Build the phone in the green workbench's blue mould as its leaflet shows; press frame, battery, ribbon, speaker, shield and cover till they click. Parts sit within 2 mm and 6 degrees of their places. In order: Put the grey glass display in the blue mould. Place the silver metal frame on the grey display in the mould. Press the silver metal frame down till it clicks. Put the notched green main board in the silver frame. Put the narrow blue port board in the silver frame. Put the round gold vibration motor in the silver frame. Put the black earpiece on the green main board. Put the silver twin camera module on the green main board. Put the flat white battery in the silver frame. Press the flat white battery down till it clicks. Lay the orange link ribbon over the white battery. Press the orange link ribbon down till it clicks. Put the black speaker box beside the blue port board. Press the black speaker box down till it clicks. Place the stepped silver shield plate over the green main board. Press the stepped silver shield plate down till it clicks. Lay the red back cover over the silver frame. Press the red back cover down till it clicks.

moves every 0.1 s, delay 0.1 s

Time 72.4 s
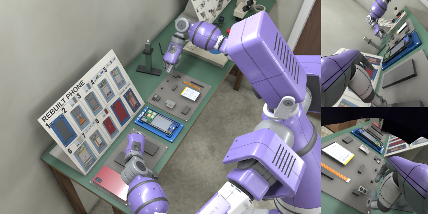C552 R521777524498600498446497416011t518528606i518565608m506543574r490540566e590731505 L480772418474584547482544412055t515501625i515406626m506456574r490460566e520731310

R500500499
hold
hold
R501500500500513500500t499497500i499503500
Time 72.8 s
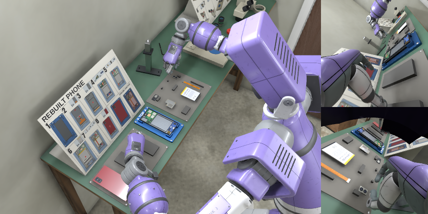C552 R521777524499600498446498416011t518528606i518565608m506543574r490540566e591731505 L480772418474584547482544412055t515501625i515406626m506456574r490460566e520731310

R502500500500525500500t499495500i499505500
R504500501500530500500
R503499500500529501500e537513507
R503500500500529501500
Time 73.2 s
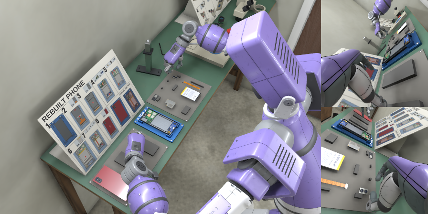C552 R522777524498600499420498439018t517524606i517570608m506543574r490540566e602738508 L480772418474584547482544412055t515501625i515406626m506456574r490460566e520731310

R503500500499529500500
R503500500499530500500
R503499500500530500500
R503500500500529500500
